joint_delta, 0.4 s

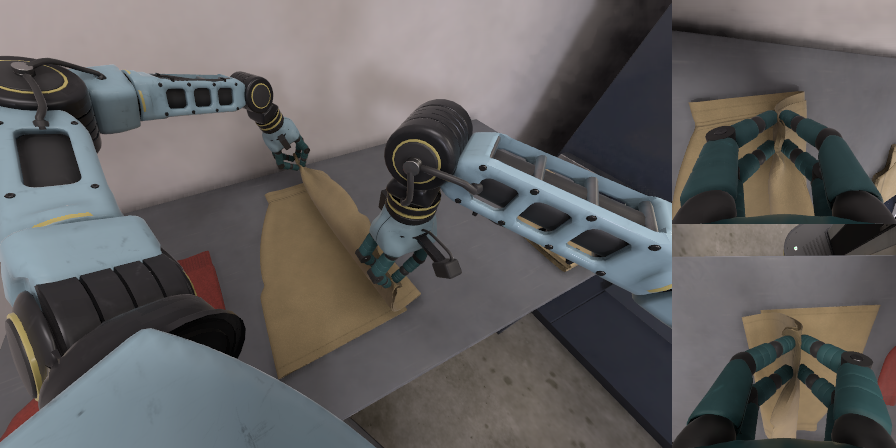R joints 94 -4 -81 90 -86 99 123, 348 113 377, 0 0 -100, -88 47 0, 1, tips 18 4 129, 19 21 129, -19 19 129, -19 3 128. L joints -31 108 15 88 110 -50 153, 531 493 319, 41 -7 -91, 80 -46 39, 0, tips 19 3 132, 19 -14 130, -19 -16 129, -19 2 131. Torso joints 660. Base. Head 37 49. Camera 116 50 739, 52 40 -75, 60 -80 0

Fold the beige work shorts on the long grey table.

R500499500499500500499499t501522483i500462479m500464479r500530473 L393573563444568533488501t500471479i500540472m500536476r500463468 B475511500
